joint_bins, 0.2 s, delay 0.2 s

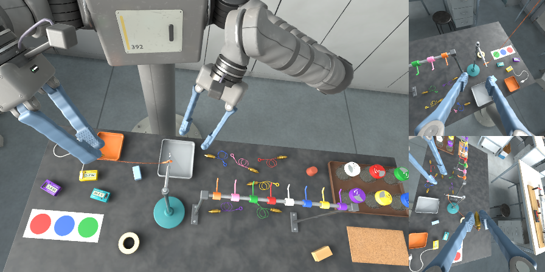R joints 116 44 -70 103 -109 100 -60, 528 -108 544, 49 44 -75, 85 -2 53, 12. L joints 90 42 -52 128 -131 116 4, 456 86 403, 44 -38 -81, -66 -75 0, 46. Camera 699 18 949, -40 14 -91, 14 99 10

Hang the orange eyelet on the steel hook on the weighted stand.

114 153 139 154 143 117 121 16 128 129 128 128 129 128 128 95
